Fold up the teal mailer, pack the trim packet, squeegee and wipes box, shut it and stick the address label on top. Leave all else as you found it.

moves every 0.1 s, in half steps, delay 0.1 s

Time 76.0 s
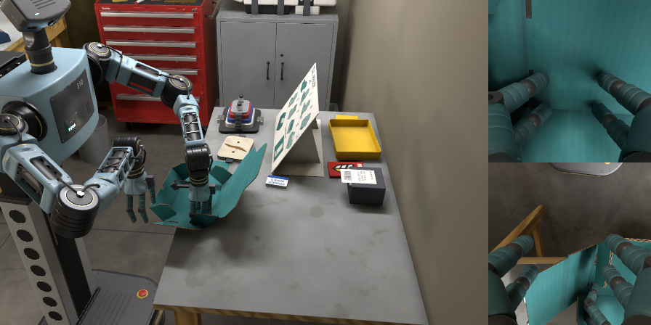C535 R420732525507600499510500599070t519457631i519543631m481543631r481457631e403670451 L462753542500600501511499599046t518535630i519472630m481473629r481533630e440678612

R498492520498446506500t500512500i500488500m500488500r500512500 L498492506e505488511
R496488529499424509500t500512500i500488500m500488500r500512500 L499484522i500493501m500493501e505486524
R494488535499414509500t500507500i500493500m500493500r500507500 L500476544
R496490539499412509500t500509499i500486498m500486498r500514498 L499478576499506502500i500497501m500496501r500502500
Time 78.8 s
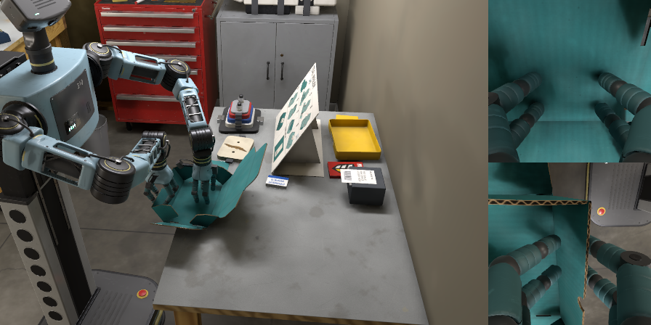C535 R430745552500600500402500520015t519485631i519516632m481517632r481484631e417670479 L463753568501600500521500598055t518536631i519465631m481464631r481536631e436674636

R521494495t500505500i500500499r500505500 Li500497501
R518494496t500505500r500505500
Rt500505500r500505500
R507498497t500505500r500505500 Lt501502500
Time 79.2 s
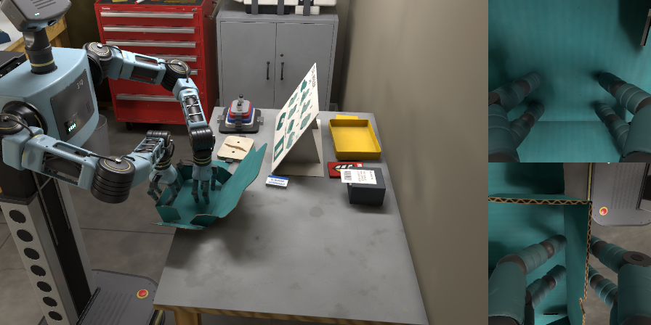C535 R433744551500600500402500520011t519491631i519518632m481518632r481489631e417669479 L463753568500600500521500598055t518536631i519465631m481464631r481536631e436674636

Rt500504500r500505500
Rt500502499i500494498m500494498r500503498 L497508500
Rt500507496i500484494m500484494r500512494 L497488500i500496500
Rt500513492i500474488m500474488r500521487 L496462502e503480510
